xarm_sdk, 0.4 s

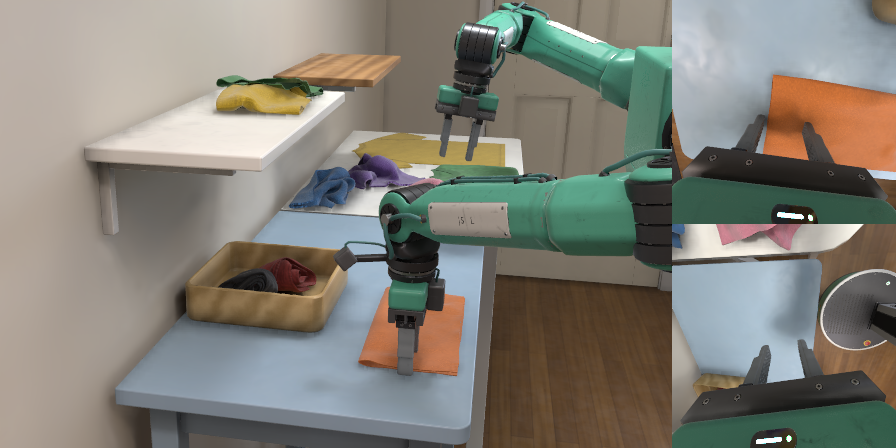R 457 -134 985, 14 4 -99, -97 -17 -15, 40. L 479 398 813, 0 -3 -100, 0 -100 3, 56. Base. Camera 376 1408 1328, 19 -93 -31, -98 -21 1
right.set_servo_cartesian([457.4, -134.5, 985.4, -171.6, 1.0, -80.1])
right.set_gripper_position(311)
left.set_servo_cartesian([479.4, 397.7, 813.1, 178.4, -0.1, 0.2])
left.set_gripper_position(436)
base.move(0.0, 0.0, 0.0)

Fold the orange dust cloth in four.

right.set_servo_cartesian([457.5, -134.9, 985.0, -171.6, 1.1, -80.1])
left.set_servo_cartesian([479.4, 394.9, 810.0, 178.3, 0.1, 0.2])
left.set_gripper_position(391)
